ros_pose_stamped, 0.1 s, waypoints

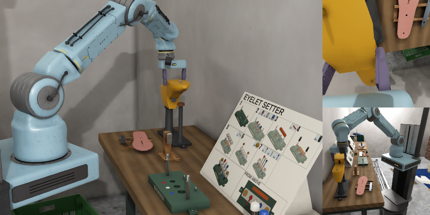R 678 89 1037, -7 -10 -99, -87 49 1, 65. Base. Camera -543 -1035 1341, 71 67 -24, 69 -73 1
pose: {position: {x: 0.6777, y: 0.0886, z: 1.0368}, orientation: {x: 0.504, y: -0.862, z: 0.027, w: 0.054}}
gripper: {position: 0.0649}
base: {forward: 0.0000, left: 0.0000, turn_left: 0.000}

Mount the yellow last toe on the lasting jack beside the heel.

pose: {position: {x: 0.6775, y: 0.0896, z: 1.0346}, orientation: {x: 0.502, y: -0.863, z: 0.024, w: 0.051}}
gripper: {position: 0.0557}
base: {forward: -0.0003, left: -0.0004, turn_left: 0.000}
